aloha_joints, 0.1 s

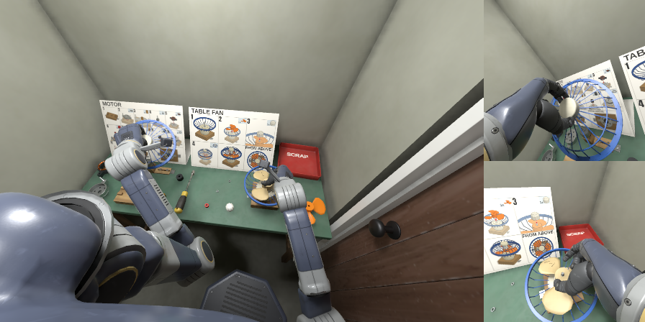R joints -58 12 28 101 -20 -65 65, 494 32 170, 23 50 -84, 91 -41 1, 28, tips 15 17 124, 15 77 125, 6 43 73, -10 41 66, -21 39 59. L joints -17 16 64 119 -3 -57 -8, 437 499 290, 42 34 -84, -57 -62 -54, 37, tips 15 -20 124, 24 -73 125, 6 -72 126, -10 -43 56, -22 -42 51. Torso joints 705. Base. Camera 106 23 740, 60 18 -78, 29 -96 0
[-0.303, 0.277, 1.112, 2.082, -0.061, -0.986, -0.141, 0.39, 0.015, -0.020, 0.124, 0.024, -0.073, 0.125, 0.006, -0.072, 0.126, -0.010, -0.043, 0.056, -0.022, -0.042, 0.051, -1.015, 0.211, 0.481, 1.755, -0.354, -1.131, 1.133, 0.29, 0.015, 0.017, 0.124, 0.015, 0.077, 0.125, 0.006, 0.043, 0.073, -0.010, 0.041, 0.066, -0.021, 0.039, 0.059, 0.705, 0.000, 0.000, 0.000]

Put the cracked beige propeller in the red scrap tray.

[-0.303, 0.277, 1.112, 2.083, -0.061, -0.986, -0.141, 0.23, 0.019, -0.063, 0.107, 0.021, -0.051, 0.119, 0.006, -0.051, 0.117, -0.010, -0.043, 0.056, -0.021, -0.042, 0.051, -1.023, 0.170, 0.483, 1.707, -0.375, -1.053, 1.222, 0.34, 0.015, 0.014, 0.124, 0.015, 0.080, 0.125, 0.006, 0.043, 0.075, -0.010, 0.041, 0.066, -0.021, 0.039, 0.060, 0.705, 0.000, 0.000, 0.000]
